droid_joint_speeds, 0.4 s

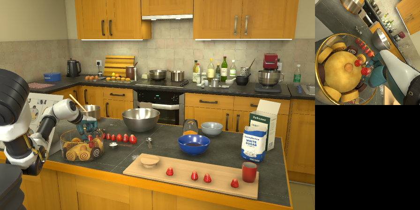R joints 35 -14 70 -36 -66 18, 641 -182 85, 10 -21 -97, 96 -25 15, 14, tips 15 25 124, 15 63 125, 7 45 63, -10 42 56, -22 41 51. Torso joints 446. Base. Camera -546 -539 557, 97 3 -25, 3 -100 -1

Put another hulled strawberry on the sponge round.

[-0.07, 0.03, -0.12, 0.03, 0.19, 0.04, 0.99, 0.000, 0.000, 0.000, 0.000, 0.000, 0.000, 0.000, 0.000, 0.000, 0.000, 0.000, 0.000, 0.000, 0.000, 0.000, 0.000, 0.000, 0.000, 0.000]
